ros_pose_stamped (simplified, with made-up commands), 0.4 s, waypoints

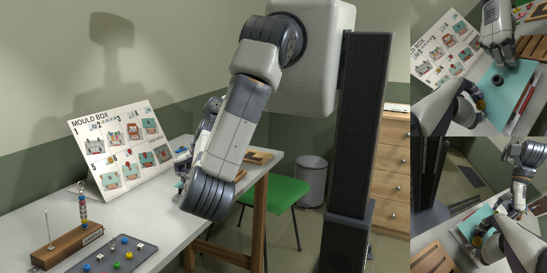R 370 -111 77, 1 0 -100, -36 93 -1, 29, tips 15 25 124, 23 69 125, 6 69 125, -10 40 66, -22 39 59. L 363 47 78, -1 -1 -100, -93 38 0, 28, tips 15 -25 124, 23 -69 126, 6 -68 125, -10 -40 65, -22 -40 58. Base. Camera -198 970 574, 46 -83 -30, -87 -49 1
right_pose: {position: {x: 0.3697, y: -0.1111, z: 0.0771}, orientation: {x: -0.181, y: 0.983, z: -0.003, w: 0.004}}
right_gripper: {position: 0.0290}
right_thumb: {thumb_x: 0.0151, thumb_y: 0.0249, thumb_z: 0.1245}
right_index: {index_x: 0.0234, index_y: 0.0690, index_z: 0.1251}
right_middle: {middle_x: 0.0060, middle_y: 0.0689, middle_z: 0.1249}
right_ring: {ring_x: -0.0098, ring_y: 0.0400, ring_z: 0.0658}
right_little: {little_x: -0.0218, little_y: 0.0394, little_z: 0.0592}
left_pose: {position: {x: 0.3632, y: 0.0466, z: 0.0778}, orientation: {x: 0.557, y: -0.830, z: 0.001, w: 0.004}}
left_gripper: {position: 0.0281}
left_thumb: {thumb_x: 0.0146, thumb_y: -0.0255, thumb_z: 0.1242}
left_index: {index_x: 0.0234, index_y: -0.0688, index_z: 0.1258}
left_middle: {middle_x: 0.0059, middle_y: -0.0684, middle_z: 0.1254}
left_ring: {ring_x: -0.0097, ring_y: -0.0405, ring_z: 0.0655}
left_little: {little_x: -0.0219, little_y: -0.0396, little_z: 0.0583}
base: {forward: 0.0000, left: 0.0000, turn_left: 0.000}

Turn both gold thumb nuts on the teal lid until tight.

right_pose: {position: {x: 0.3701, y: -0.1091, z: 0.0785}, orientation: {x: -0.527, y: 0.850, z: -0.002, w: -0.001}}
right_gripper: {position: 0.0295}
right_thumb: {thumb_x: 0.0150, thumb_y: 0.0251, thumb_z: 0.1245}
right_index: {index_x: 0.0234, index_y: 0.0694, index_z: 0.1251}
right_middle: {middle_x: 0.0060, middle_y: 0.0692, middle_z: 0.1248}
right_ring: {ring_x: -0.0098, ring_y: 0.0399, ring_z: 0.0657}
right_little: {little_x: -0.0215, little_y: 0.0393, little_z: 0.0588}
left_pose: {position: {x: 0.3631, y: 0.0463, z: 0.0775}, orientation: {x: 0.821, y: -0.571, z: -0.001, w: 0.001}}
left_gripper: {position: 0.0282}
left_thumb: {thumb_x: 0.0149, thumb_y: -0.0258, thumb_z: 0.1242}
left_index: {index_x: 0.0232, index_y: -0.0679, index_z: 0.1259}
left_ring: {ring_x: -0.0097, ring_y: -0.0405, ring_z: 0.0661}
left_little: {little_x: -0.0217, little_y: -0.0397, little_z: 0.0586}
base: {forward: 0.0000, left: -0.0001, turn_left: 0.000}
